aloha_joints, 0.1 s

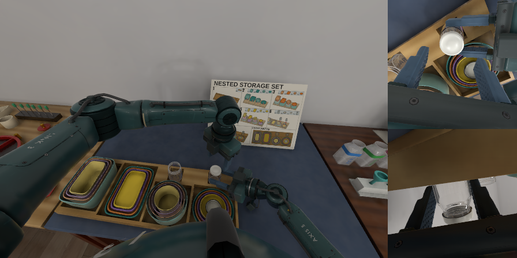R joints 4 24 -30 94 -91 38 -73, 437 -32 49, 40 87 -30, -91 42 0, 46. L joints 78 9 -89 86 78 -88 33, 439 -26 146, -1 0 -100, -69 -72 0, 63. Torso joints 419. Base. Head 8 43. Camera 111 11 592, 72 10 -68, 14 -99 0
[1.355, 0.165, -1.554, 1.500, 1.365, -1.540, 0.574, 0.57, 0.078, 0.426, -0.517, 1.647, -1.580, 0.671, -1.277, 0.41, 0.419, 0.000, 0.000, 0.000, 0.136, 0.752]

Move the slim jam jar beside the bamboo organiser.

[1.350, 0.164, -1.557, 1.497, 1.361, -1.536, 0.573, 0.57, 0.078, 0.426, -0.518, 1.648, -1.582, 0.671, -1.276, 0.32, 0.419, 0.000, 0.000, 0.000, 0.139, 0.752]
